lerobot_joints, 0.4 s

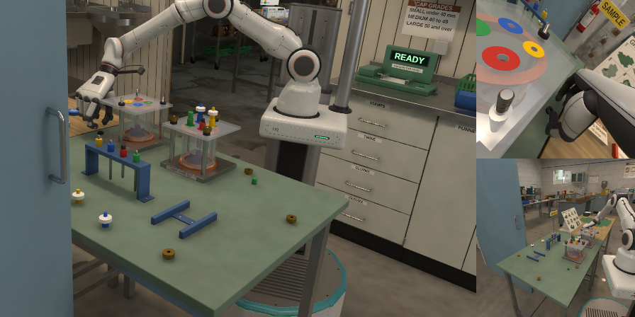R joints 86 56 69 29 64 -121, 246 -677 26, 0 -1 -100, 99 -17 0, 17, tips 24 39 154, 25 94 157, 9 62 105, -14 57 94, -31 55 85. Torso joints 540. Base. Camera 1745 91 611, -92 -16 -37, -21 97 11
{"j1.pos": 85.6, "j2.pos": 56.5, "j3.pos": 68.6, "j4.pos": 28.6, "j5.pos": 63.7, "j6.pos": -120.9, "grip.pos": 13, "thumb_x.pos": 24.0, "thumb_y.pos": 39.2, "thumb_z.pos": 154.4, "index_x.pos": 24.6, "index_y.pos": 93.8, "index_z.pos": 156.6, "middle_x.pos": 8.8, "middle_y.pos": 61.7, "middle_z.pos": 105.4, "ring_x.pos": -13.8, "ring_y.pos": 57.0, "ring_z.pos": 93.6, "little_x.pos": -30.5, "little_y.pos": 55.0, "little_z.pos": 84.6, "t1.pos": 539.6, "forward.pos": 0.0, "left.pos": 0.0, "turn_left.pos": 0.0}

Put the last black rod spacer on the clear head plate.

{"j1.pos": 86.1, "j2.pos": 61.7, "j3.pos": 60.5, "j4.pos": 23.7, "j5.pos": 71.8, "j6.pos": -117.5, "grip.pos": 13, "thumb_x.pos": 24.0, "thumb_y.pos": 39.1, "thumb_z.pos": 154.4, "index_x.pos": 24.6, "index_y.pos": 93.2, "index_z.pos": 155.8, "middle_x.pos": 8.8, "middle_y.pos": 61.9, "middle_z.pos": 105.1, "ring_x.pos": -13.8, "ring_y.pos": 57.2, "ring_z.pos": 93.5, "little_x.pos": -30.3, "little_y.pos": 55.0, "little_z.pos": 84.7, "t1.pos": 539.6, "forward.pos": -0.2, "left.pos": 0.0, "turn_left.pos": 0.0}
